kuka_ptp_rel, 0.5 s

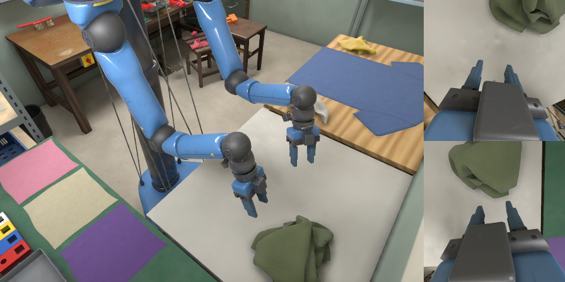R joints -1 18 104 -1 -100 1, 601 -210 320, 37 0 -93, -1 -100 0, 50. L joints -14 27 88 9 -95 -24, 632 37 311, 29 -24 -93, -65 -76 0, 50. Torso joints 710. Base. Camera 768 -619 1047, -44 54 -72, 80 60 -3

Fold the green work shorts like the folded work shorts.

R: PTP_REL {A1 2.83, A2 0.43, A3 -0.78, A4 1.08, A5 3.02, A6 -2.37}
R: GRIP(29.7)
L: PTP_REL {A1 -5.18, A2 0.10, A3 -0.12, A4 -4.47, A5 5.00, A6 17.91}
L: GRIP(34.4)
SET_base({forward -0.6, left 0.0, turn_left 0.01})
